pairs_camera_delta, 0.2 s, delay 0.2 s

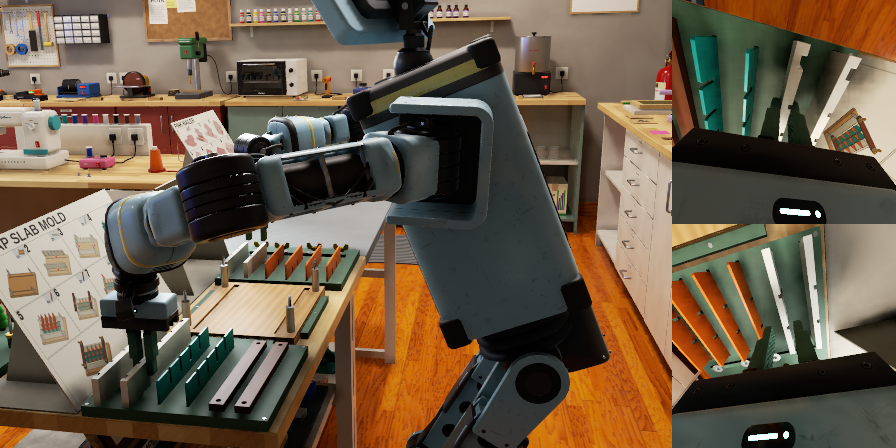R -192 27 1741, 1 97 25, -98 -4 20, 26. L -309 231 1171, 3 96 26, -98 -3 19, 12. Base. Camera 555, -2 -96 -26

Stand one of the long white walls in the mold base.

R: position x=+0 y=+0 z=+0 | L: position x=+0 y=-19 z=-5 grip=-12
